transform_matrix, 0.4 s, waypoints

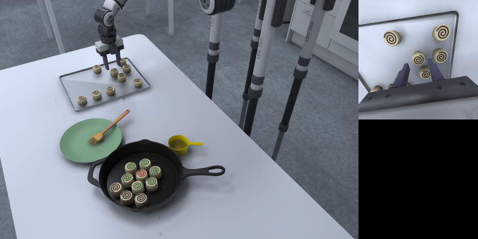R 583 -280 813, 0 0 -100, -100 -9 0, 47. Base. Camera 921 905 1590, -37 -63 -68, -87 50 0
matrix: 0.095 -0.995 0.003 0.583 -0.995 -0.095 0.004 -0.280 -0.004 -0.003 -1.000 0.813; gripper: 0.047
base: 0.000 0.000 0.000

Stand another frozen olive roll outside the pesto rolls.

matrix: 0.095 -0.995 -0.005 0.542 -0.995 -0.095 0.006 -0.280 -0.007 0.004 -1.000 0.818
